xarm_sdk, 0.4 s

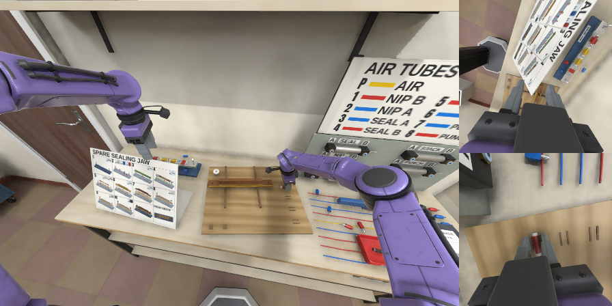R 611 -277 28, 1 -24 -97, -100 -5 0, 25. L 510 300 347, 0 0 -100, 99 14 0, 46. Base. Camera 133 4 708, 72 3 -69, 5 -100 0
right.set_servo_cartesian([611.2, -277.3, 28.1, -180.0, -13.9, -87.3])
right.set_gripper_position(223)
left.set_servo_cartesian([510.2, 300.0, 346.8, -180.0, -0.1, 98.3])
left.set_gripper_position(420)
base.move(0.0, 0.0, 0.0)

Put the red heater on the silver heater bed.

right.set_servo_cartesian([611.0, -277.4, 25.7, -179.8, -13.9, -87.3])
right.set_gripper_position(78)
left.set_servo_cartesian([509.9, 299.9, 347.0, -179.9, -0.1, 98.3])
